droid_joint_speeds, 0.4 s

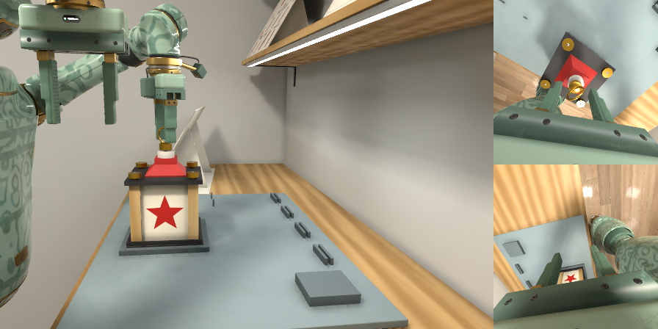R joints 144 64 -95 116 -114 145 90, 363 -302 292, 0 0 -100, -100 0 0, 55. L joints 131 11 -98 89 -95 109 -119, 448 1 233, 0 0 -100, 35 -94 0, 50. Torso joints 273. Base. Camera 487 -805 322, 16 97 -18, 99 -16 2

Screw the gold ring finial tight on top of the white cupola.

[0.00, 0.00, 0.00, 0.00, 0.00, 0.00, 0.00, 0.50, -0.03, 0.01, 0.04, 0.01, -0.04, 0.03, 1.97, 0.54, 0.000, 0.000, 0.000, 0.000]
